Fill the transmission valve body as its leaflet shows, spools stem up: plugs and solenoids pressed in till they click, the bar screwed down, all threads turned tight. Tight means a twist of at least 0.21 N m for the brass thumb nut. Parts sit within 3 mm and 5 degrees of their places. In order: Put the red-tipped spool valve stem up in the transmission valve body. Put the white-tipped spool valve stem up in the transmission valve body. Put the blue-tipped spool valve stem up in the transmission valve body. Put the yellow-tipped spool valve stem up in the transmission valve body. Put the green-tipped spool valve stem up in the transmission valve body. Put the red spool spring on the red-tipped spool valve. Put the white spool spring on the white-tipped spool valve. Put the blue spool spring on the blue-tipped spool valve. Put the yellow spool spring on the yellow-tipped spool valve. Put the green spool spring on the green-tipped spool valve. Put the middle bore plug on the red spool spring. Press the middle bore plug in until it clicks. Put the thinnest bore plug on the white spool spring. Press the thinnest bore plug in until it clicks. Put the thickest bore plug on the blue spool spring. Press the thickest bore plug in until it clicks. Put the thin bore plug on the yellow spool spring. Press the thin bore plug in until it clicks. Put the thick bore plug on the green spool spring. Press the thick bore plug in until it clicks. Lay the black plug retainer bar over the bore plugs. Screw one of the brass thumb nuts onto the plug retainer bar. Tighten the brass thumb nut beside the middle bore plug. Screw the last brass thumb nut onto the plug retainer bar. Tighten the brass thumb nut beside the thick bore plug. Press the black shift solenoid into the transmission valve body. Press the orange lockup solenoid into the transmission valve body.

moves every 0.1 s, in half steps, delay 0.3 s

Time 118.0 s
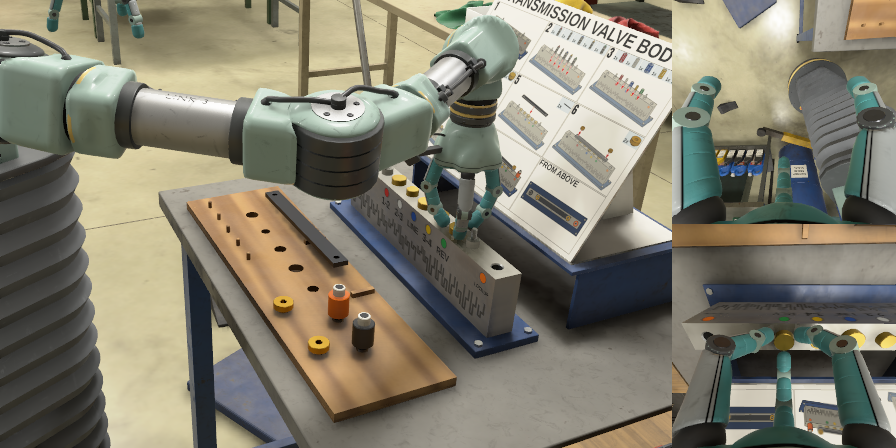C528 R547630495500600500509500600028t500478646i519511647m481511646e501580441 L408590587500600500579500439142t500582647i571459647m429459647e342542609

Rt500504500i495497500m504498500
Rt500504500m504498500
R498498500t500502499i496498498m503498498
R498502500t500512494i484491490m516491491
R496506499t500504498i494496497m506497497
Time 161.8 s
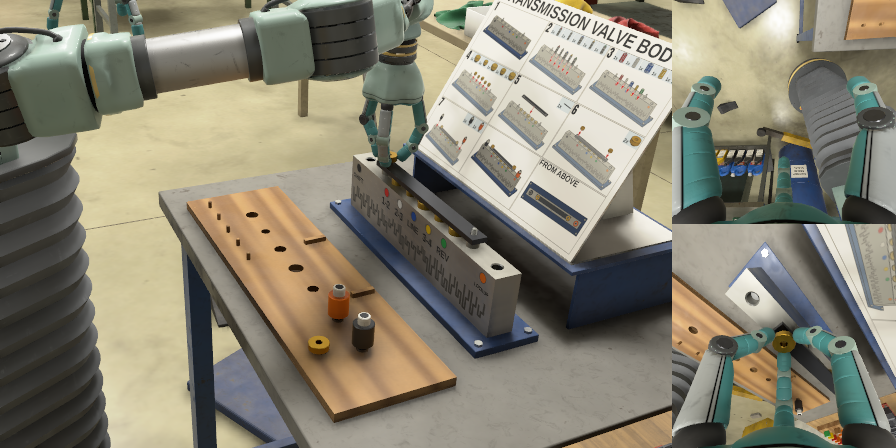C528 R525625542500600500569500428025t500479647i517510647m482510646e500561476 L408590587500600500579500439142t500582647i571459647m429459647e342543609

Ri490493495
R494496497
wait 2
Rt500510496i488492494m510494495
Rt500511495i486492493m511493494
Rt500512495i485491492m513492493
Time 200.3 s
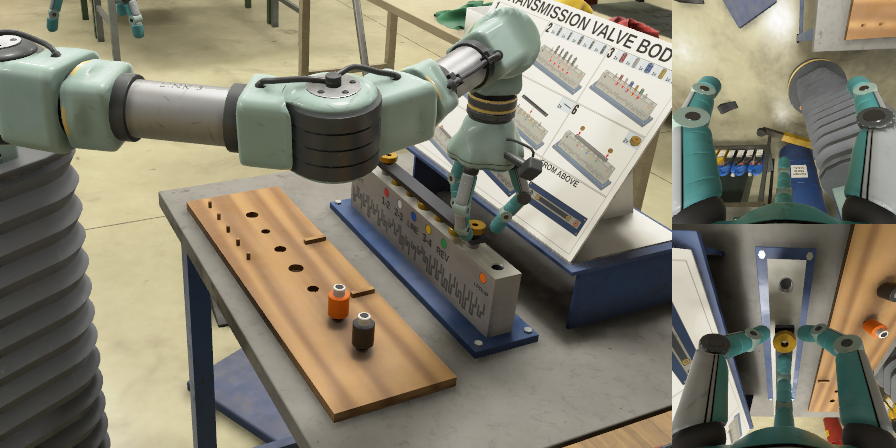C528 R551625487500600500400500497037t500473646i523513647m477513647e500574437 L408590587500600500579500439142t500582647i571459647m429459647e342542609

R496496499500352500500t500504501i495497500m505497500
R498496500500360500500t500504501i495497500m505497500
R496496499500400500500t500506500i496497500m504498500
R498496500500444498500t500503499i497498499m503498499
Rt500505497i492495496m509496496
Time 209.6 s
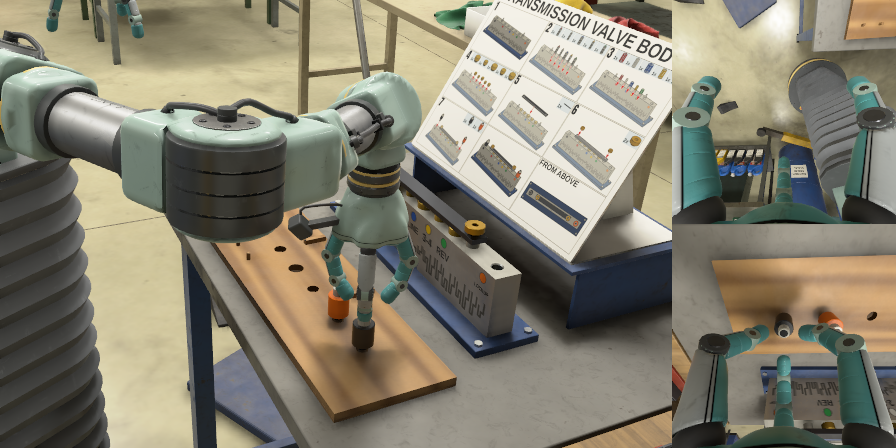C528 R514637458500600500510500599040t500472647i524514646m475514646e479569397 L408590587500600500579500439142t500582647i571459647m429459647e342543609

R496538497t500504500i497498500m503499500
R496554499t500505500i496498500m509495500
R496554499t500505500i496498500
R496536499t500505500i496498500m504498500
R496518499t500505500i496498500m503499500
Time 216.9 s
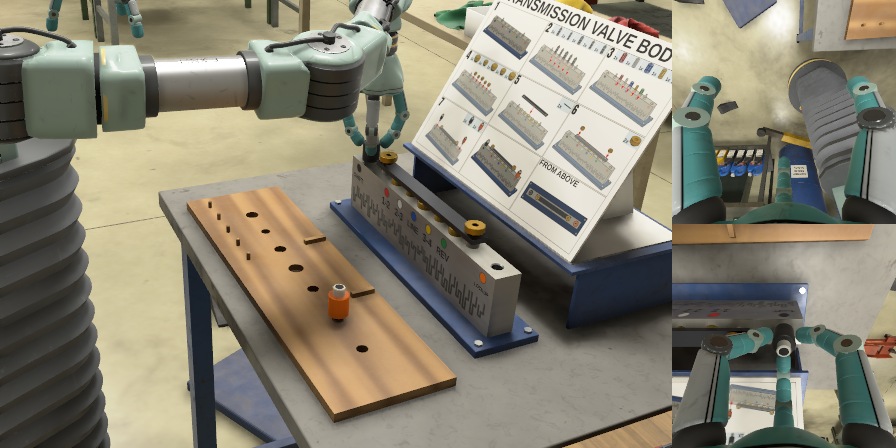C528 R520627555500600500510500600032t500476645i521513645m479511645e498578489 L408590587500600500579500439142t500582647i571459647m429459647e342542609

R491444456
R484450419
R480472385
R478492367
R477510361m500501500
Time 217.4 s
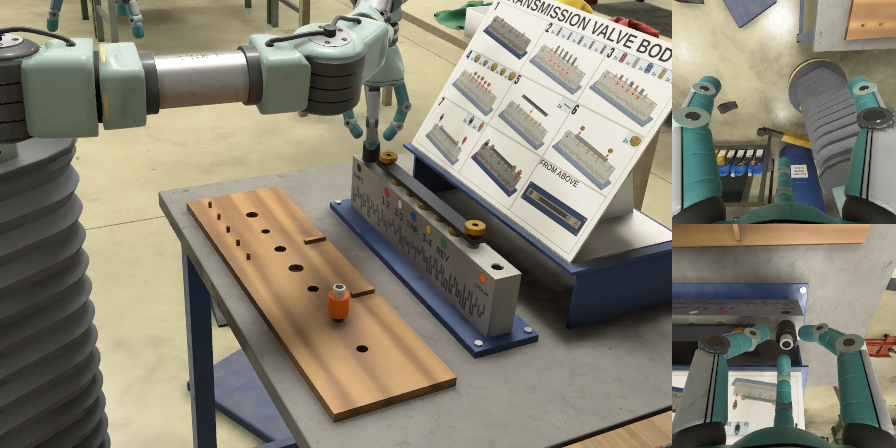C528 R519622554500600500510500600039t500472647i523514646m476514647e499574487 L408590587500600500579500439142t500582647i571459647m429459647e342542609

R477522361
R477528363
R475532362
R475532362
R475534362
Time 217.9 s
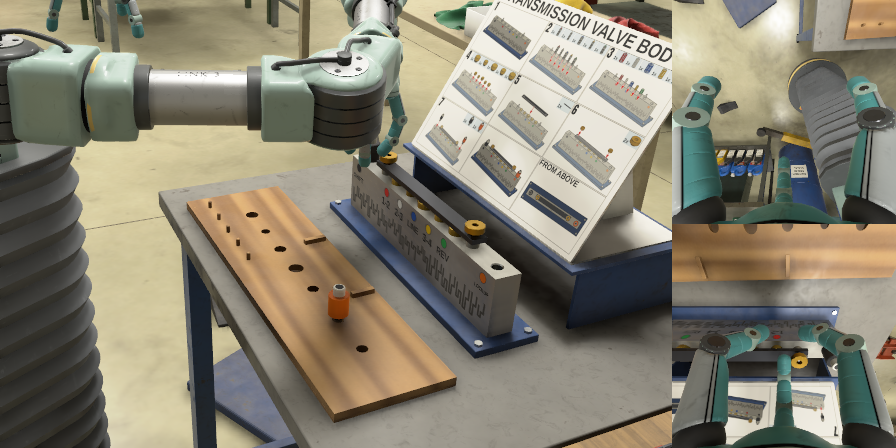C528 R515620528501600500510500600039t500472647i523514646m476514647e503576460 L408590587500600500579500439142t500582647i571459647m429459647e342542609

R477536365
R476540367
R478540367
R477540373
R481534392
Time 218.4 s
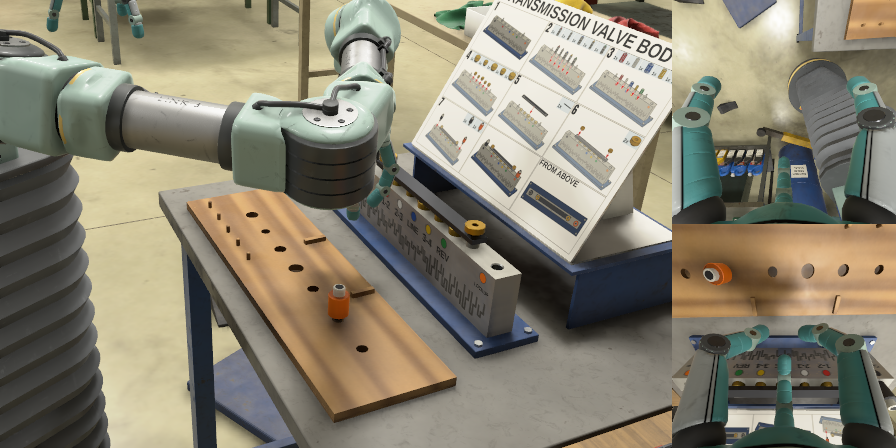C528 R511628500501600500510500600039t500472647i523514646m476514647e499579431 L408590587500600500579500439142t500582647i571459647m429459647e342542609

R483526416
R490516448
R494506475
hold
hold
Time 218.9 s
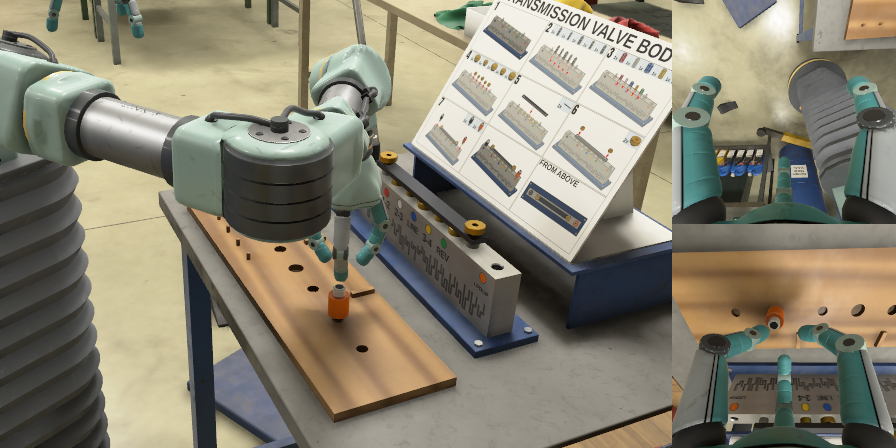C528 R507636476500600500510500600039t500472647i523514646m476514647e488575408 L408590587500600500579500439142t500582647i571459647m429459647e342543609

hold
hold
R496518499
R496538501t500505500i497498501m504497500
R496554501t500506500i492495501
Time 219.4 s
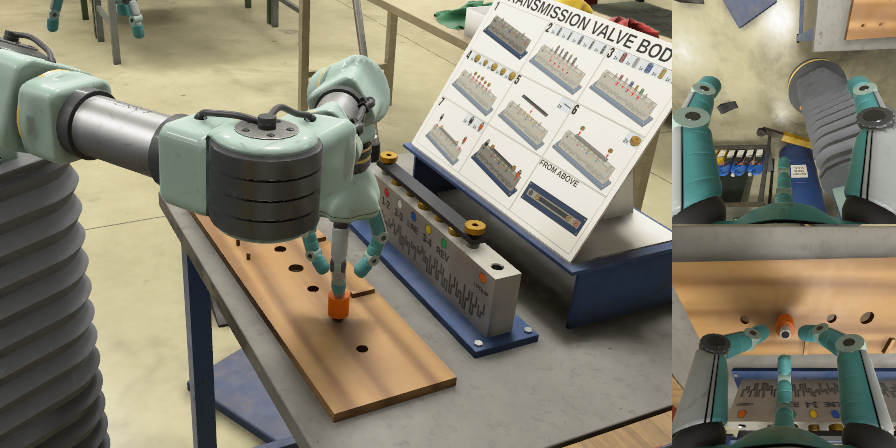C528 R506637473500600500510500600039t500472647i523514646m476514647e486573405 L408590587500600500579500439142t500582647i571459647m429459647e342543609

R498554502t500506500i496498500m504497500
R498536500t500506500i495497500m505497500
R496518499t500502500i498499500m502499500
Rt500504498i493496497m505497497
Rt500508496i488493494m510494495
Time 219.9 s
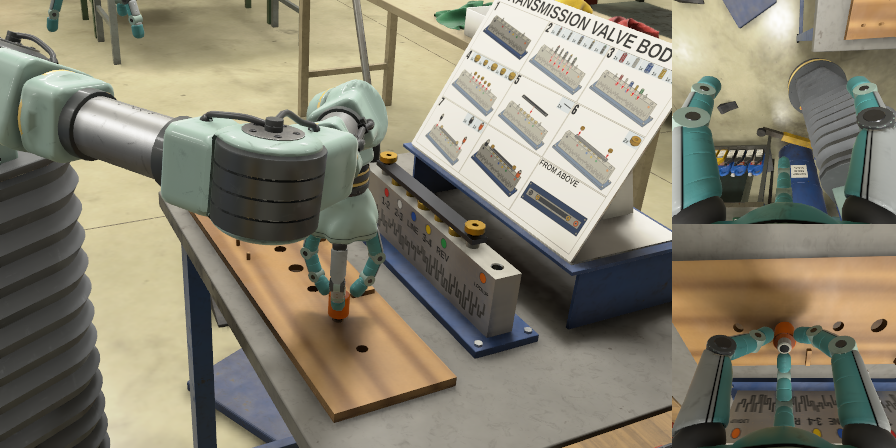C528 R506646473500600500510500600027t500479647i518511647m480511647e487574406 L408590587500600500579500439142t500582647i571459647m429459647e342543609

R498498500t500511495i485491492m513492493
hold
Ri485492492m514493493
R498494500
R498476500
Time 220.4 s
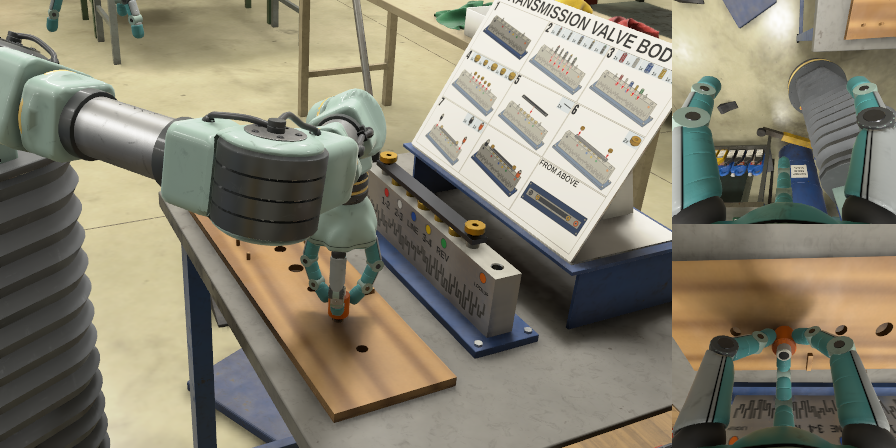C528 R506647473500600500510500600022t500481646i517509646m482510646e487575406 L408590587500600500579500439142t500582647i571459647m429459647e342543609

R500454500
R514434500
R535424499
R567424500t500512494i483490491m516492492
R591426502t500513494i481489490m518491491
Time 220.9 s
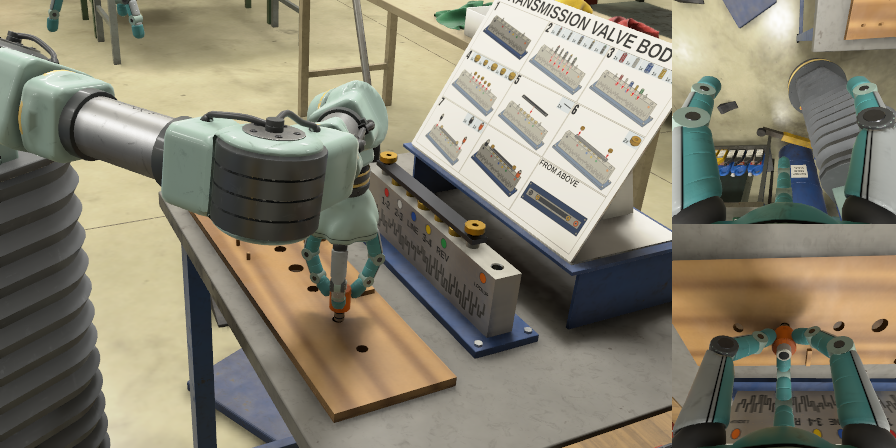C528 R507643473500600500510500600022t500481646i516509646m482510646e487574406 L408590587500600500579500439142t500582647i571459647m429459647e342543609

R609434501i481489489
R619438501t500513494
R621444501
R623448501
R623456501
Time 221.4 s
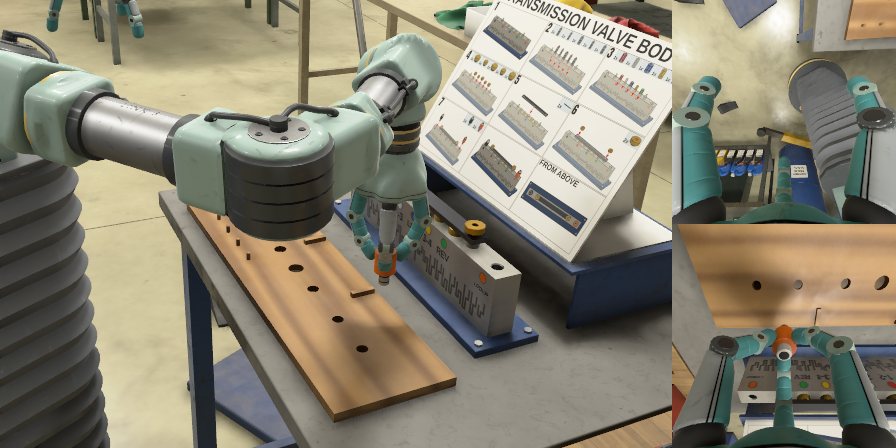C528 R523629473500600500510500600022t500482646i516509646m483510646e489575410 L408590587500600500579500439142t500582647i571459647m429459647e342543609

R621464501
R601482502
R575498500
R541504498
hold
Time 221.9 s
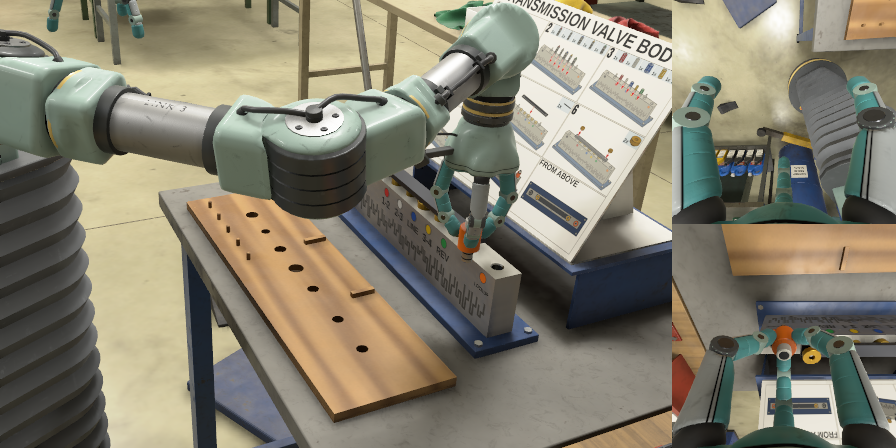C528 R549621473499600501510500600022t500482646i516509646m483510646e497577425 L408590587500600500579500439142t500582647i571459647m429459647e342543609

hold
R498496500
R498496500
hold
hold
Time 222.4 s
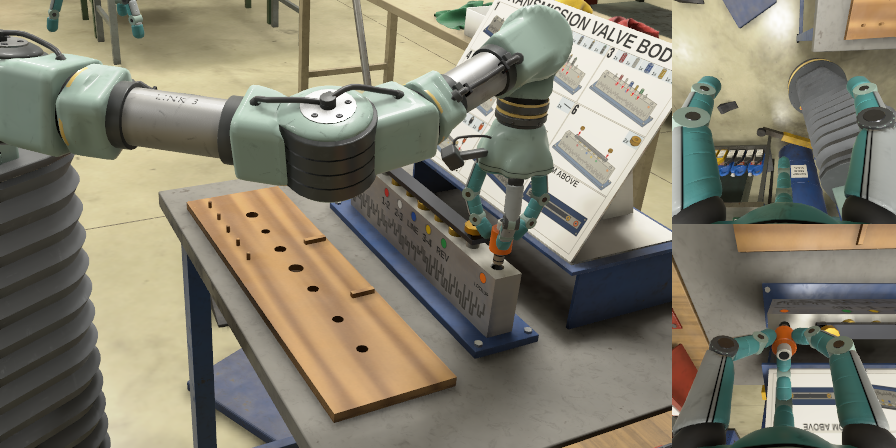C528 R556621473500600500510500600022t500482646i516509646m483510646e499576433 L408590587500600500579500439142t500582647i571459647m429459647e342543609

R496500499t500520489i472485481m526486484
R496504501t500526485i466482474m532483477
R496510499i466482473m532483476
R496516499t500525485i466481473e501504504
R496520499e500504502
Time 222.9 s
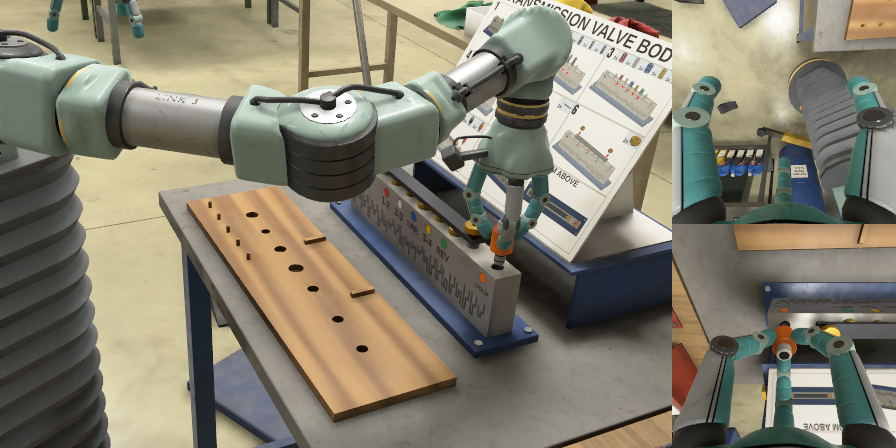C528 R557622473500600500510500600021t500482646i516509646m483509646e499576433 L408590587500600500579500439142t500582647i571459647m429459647e342543609

R496522499m531483477
R498522500
R498522500
R498520500m532482476
R496518499
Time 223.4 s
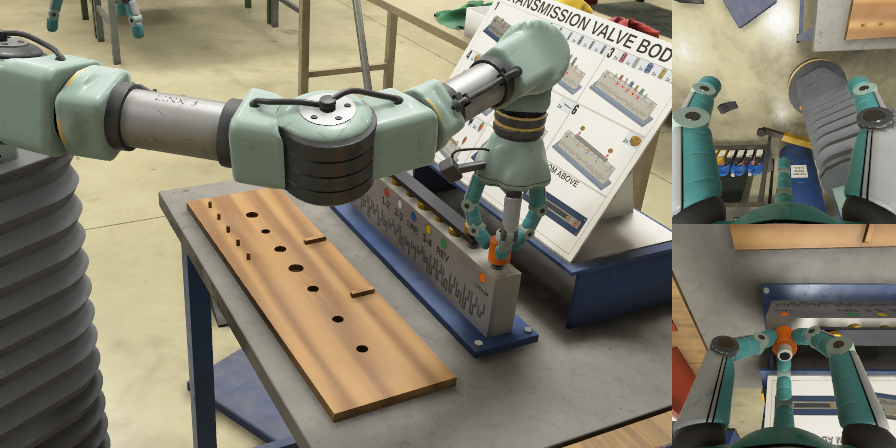C528 R557626473500600500510500600021t500483645i516509646m483510646e499577433 L408590587500600500579500439142t500582647i571459647m429459647e342543609

R498522500t500525485i465481472
R498526500t500526484i464481470m533482474
R498526500t500528482i464480470m534480472
R500524500500500502500i464479469m535480471
R500516500
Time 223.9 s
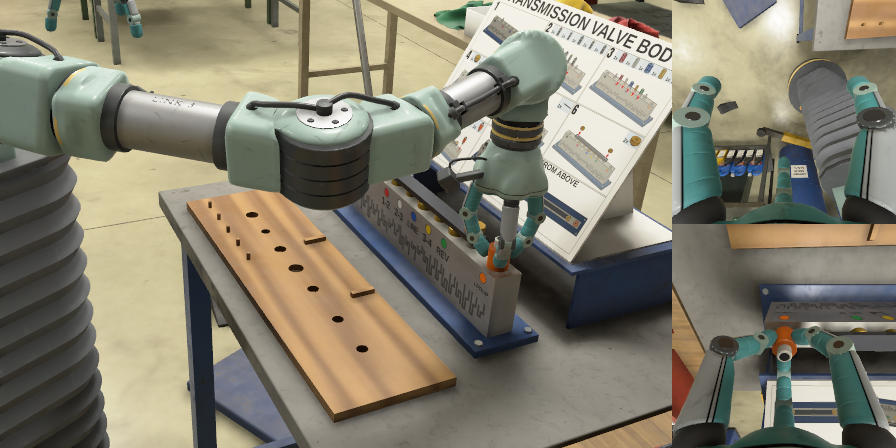C528 R556628473501600500510500600020t500483645i516509646m483509645e499579432 L408590587500600500579500439142t500582647i571459647m429459647e342543609

R500506500t500529482i463479469
R498498500
R498490500
R498490500
hold
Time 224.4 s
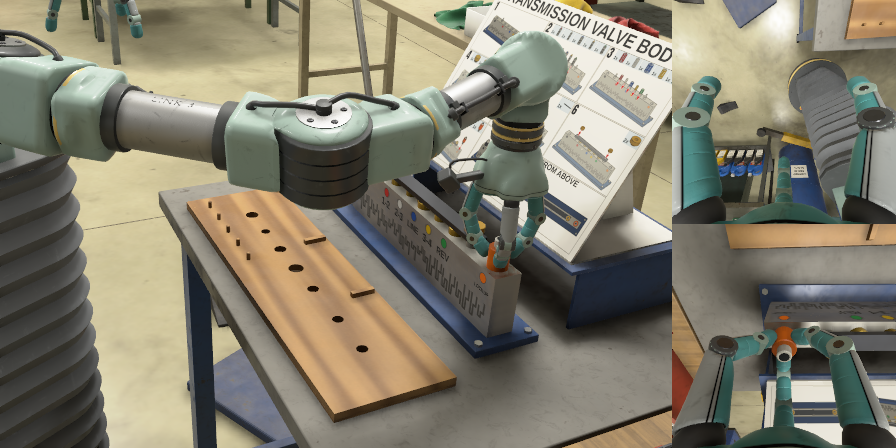C528 R556628473500600501510499599020t500482645i516508645m483509645e499579433 L408590587500600500579500439142t500582647i571459647m429459647e343543609

hold
hold
hold
hold
Rt500516492i478488487m520489488
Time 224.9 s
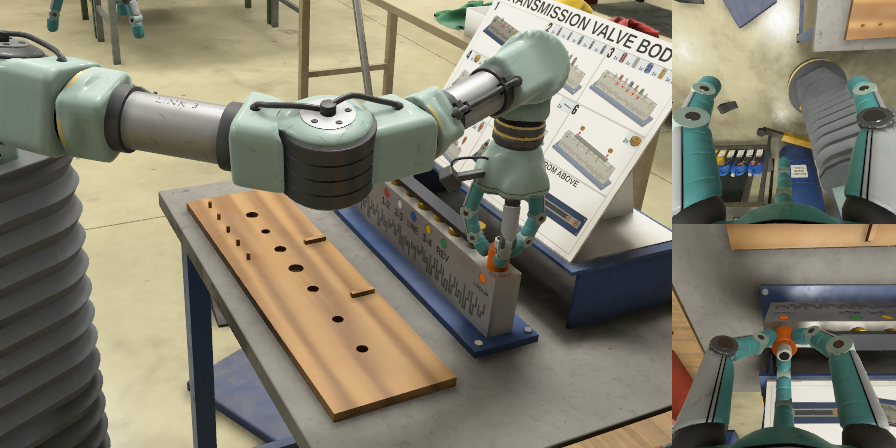C528 R556628473500600500510500600020t500482645i516508646m483509645e499578433 L408590587500600500579500439142t500582647i571459647m429459647e342543609

Rt500499500i499500500m501500500
Rt500499500i501501500m499501500
Rt500498500i502501500m498501500
Rt500497499i502501499m498501499
Rt500495500i505503499m495503500
Rt500494501i505504500m496503501
Rm497502501
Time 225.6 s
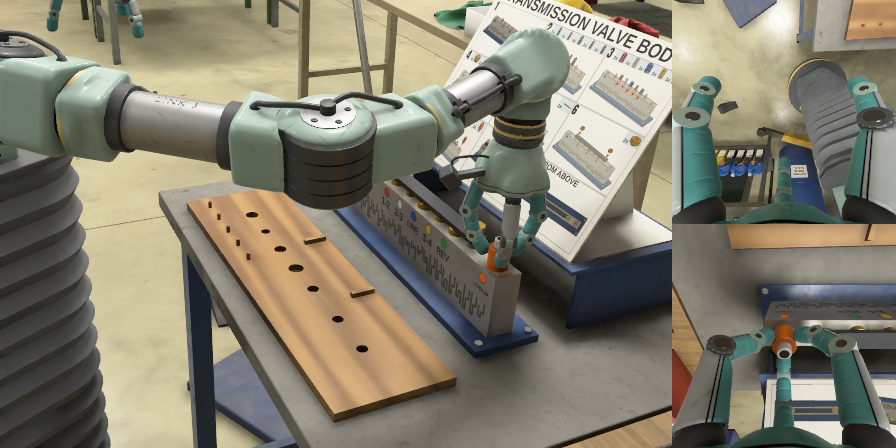C528 R557627473500600500510500600027t500479646i519510647m481510646e499578433 L408590587500600500579500439142t500582647i571459647m429459647e342543609

Rm498502501
hold
R496486499t500499500
R496468499
R486442496t500494500i505503500m495503500
R471420489t500495500
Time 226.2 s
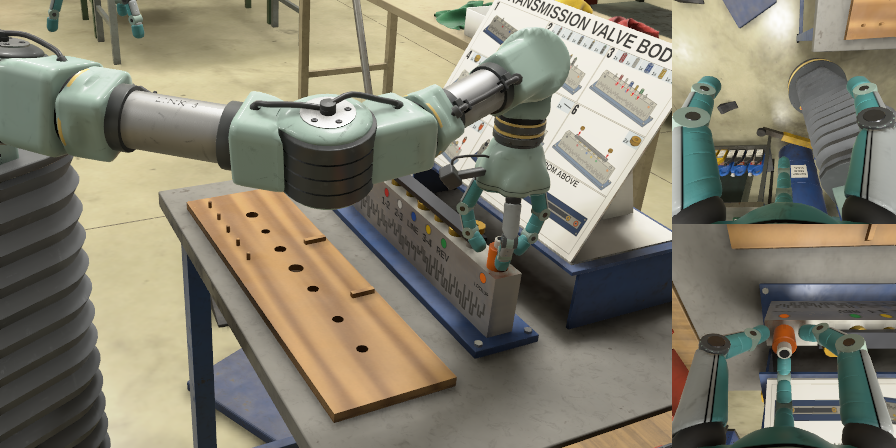C528 R557627473500600500510500600039t500473646i524514646m476514646e499578433 L408590587500600500579500439142t500582647i571459647m429459647e342543609

R451410478m496502500
R432410469i501501500
R417420461
R410430457
R413444460
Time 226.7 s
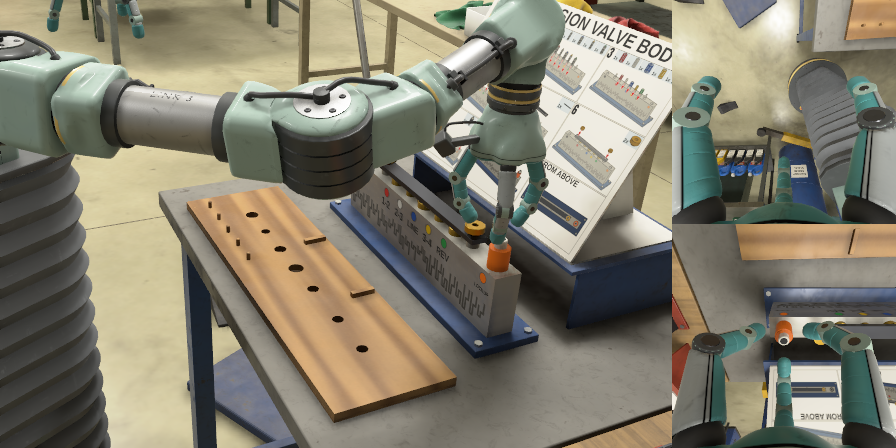C528 R552615471500600500510500600049t500467646i529516646m472516647e498574430 L408590587500600500579500439142t500582647i571459647m429459647e342543609

R428458468
R449474480
R471486489
hold
hold
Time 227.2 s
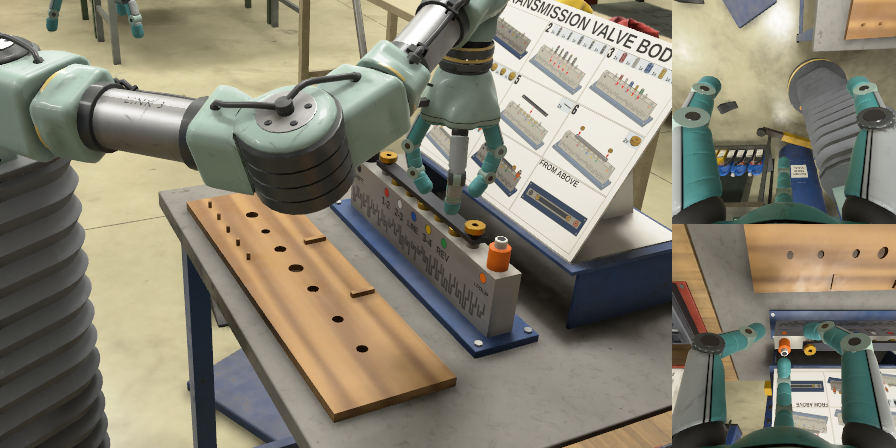C528 R536603464501600500510499600050t500467646i529517646m471517647e492571416 L408590587500600500579500439142t500582647i571459647m429459647e342543609

hold
hold
hold
hold
hold
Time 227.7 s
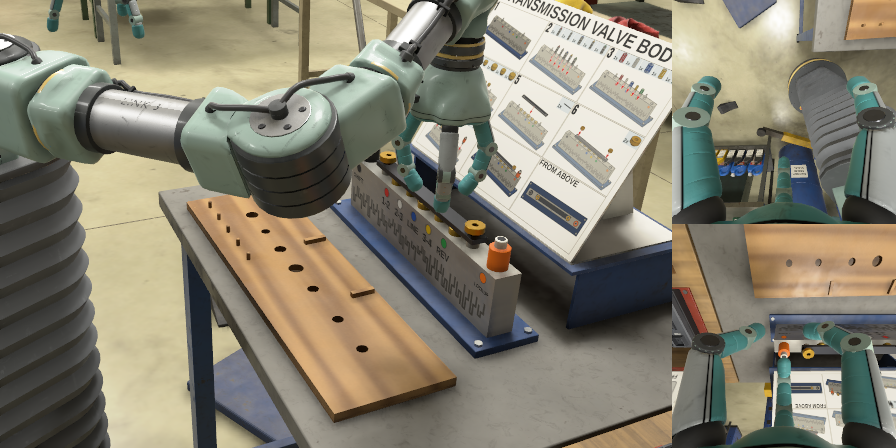C528 R534602463500600500510500600050t500467646i529517646m471517647e491571414 L408590587500600500579500439142t500582647i571459647m429459647e342543609

hold
hold
hold
hold
hold
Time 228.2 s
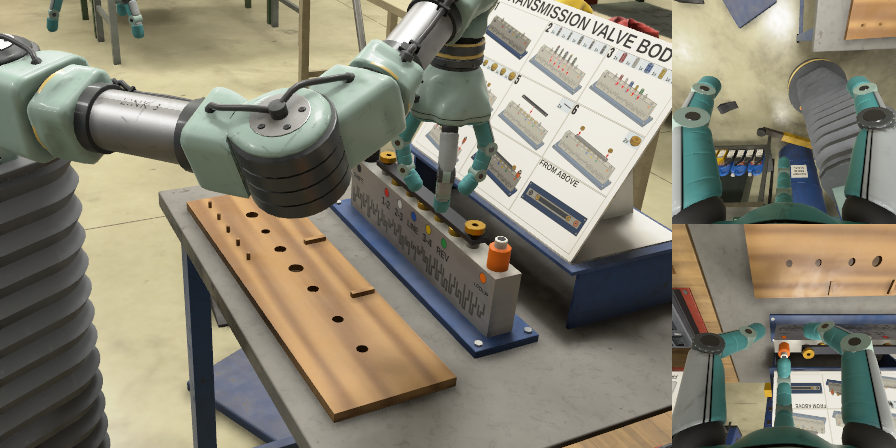C528 R534602463500600500510500600050t500467646i529517646m471517647e491571414 L408590587500600500579500439142t500582647i571459647m429459647e342543609

done
